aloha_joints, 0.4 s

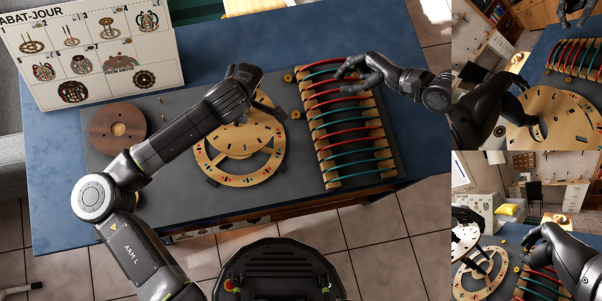R joints 75 46 -75 91 95 -36 35, 563 -78 236, -10 69 -71, 97 24 10, 14, tips 15 32 124, 24 61 126, 6 61 125, -10 40 66, -21 39 60. L joints 77 42 -67 103 60 -75 38, 532 144 223, 0 0 -100, -94 35 0, 62, tips 14 -2 124, 24 -78 125, 7 -79 125, -10 -42 56, -22 -42 51. Torso joints 323. Base. Camera 138 190 1165, 27 1 -96, 0 -100 -1
[1.335, 0.741, -1.178, 1.802, 1.041, -1.306, 0.655, 0.64, 0.014, -0.002, 0.124, 0.024, -0.078, 0.125, 0.007, -0.079, 0.125, -0.010, -0.042, 0.056, -0.022, -0.042, 0.051, 1.313, 0.795, -1.311, 1.590, 1.654, -0.621, 0.614, 0.15, 0.015, 0.032, 0.124, 0.024, 0.061, 0.126, 0.006, 0.061, 0.125, -0.010, 0.040, 0.066, -0.021, 0.039, 0.060, 0.323, 0.000, 0.000, 0.000]

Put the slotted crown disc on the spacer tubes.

[1.337, 0.721, -1.182, 1.781, 1.031, -1.308, 0.661, 0.49, 0.016, -0.025, 0.123, 0.022, -0.066, 0.123, 0.007, -0.070, 0.123, -0.010, -0.043, 0.056, -0.021, -0.041, 0.051, 1.313, 0.796, -1.311, 1.591, 1.653, -0.621, 0.615, 0.14, 0.015, 0.032, 0.125, 0.024, 0.061, 0.126, 0.006, 0.061, 0.126, -0.010, 0.040, 0.066, -0.021, 0.039, 0.060, 0.323, 0.000, 0.000, 0.000]
